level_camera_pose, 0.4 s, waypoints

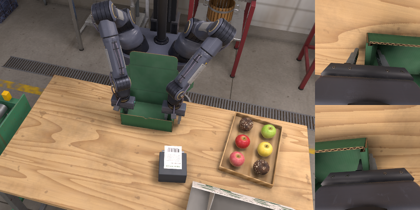R -143 1227 955, -1 100 -1, -98 -1 17, 9. L 101 1216 910, -1 100 0, -98 -1 18, 53. Base. Camera 1246, 2 77 64, 100 -2 0
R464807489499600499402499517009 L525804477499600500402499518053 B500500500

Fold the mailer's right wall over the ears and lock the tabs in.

R465810489499600500401499517000 L525804477500600500402500518007
